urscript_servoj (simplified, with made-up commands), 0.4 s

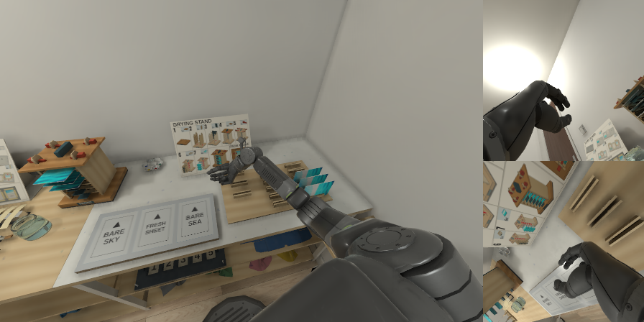R joints 31 28 -20 83 63 -70 115, 571 -161 138, 36 91 -20, 19 -28 -94, 30, tips 15 24 124, 24 69 125, 6 69 125, -10 40 66, -21 39 59. L joints -5 21 33 77 -12 51 30, 437 533 204, 98 18 0, -3 15 -99, 13, tips 15 -33 124, 24 -61 126, 6 -61 125, -10 -40 66, -22 -39 60. Torso joints 393. Base. Head -29 42. Camera 64 -39 672, 65 -36 -67, -48 -88 0
right: servoj([0.5418, 0.4868, -0.3543, 1.4424, 1.1016, -1.2298, 2.0131])
right: rq_move(175)
right: set_thumb([0.015, 0.024, 0.124])
right: set_index([0.024, 0.069, 0.125])
right: set_middle([0.006, 0.069, 0.125])
right: set_ring([-0.010, 0.040, 0.066])
right: set_little([-0.021, 0.039, 0.059])
left: servoj([-0.0923, 0.3647, 0.5704, 1.3451, -0.2047, 0.8939, 0.5275])
left: rq_move(220)
left: set_thumb([0.015, -0.033, 0.124])
left: set_index([0.024, -0.061, 0.126])
left: set_middle([0.006, -0.061, 0.125])
left: set_ring([-0.010, -0.040, 0.066])
left: set_little([-0.022, -0.039, 0.060])
set_torso([0.393])
set_base([0.000, 0.000, 0.0000])
set_head([-0.4996, 0.7294])

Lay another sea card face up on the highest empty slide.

right: servoj([0.4855, 0.7103, -0.2986, 1.5029, 1.1978, -1.2966, 1.6755])
right: set_little([-0.021, 0.038, 0.059])
left: servoj([-0.0924, 0.3644, 0.5705, 1.3458, -0.2048, 0.8928, 0.5272])
left: rq_move(221)
left: set_thumb([0.015, -0.032, 0.124])
left: set_index([0.023, -0.061, 0.126])
left: set_little([-0.021, -0.039, 0.060])
set_base([0.000, 0.000, -0.0001])
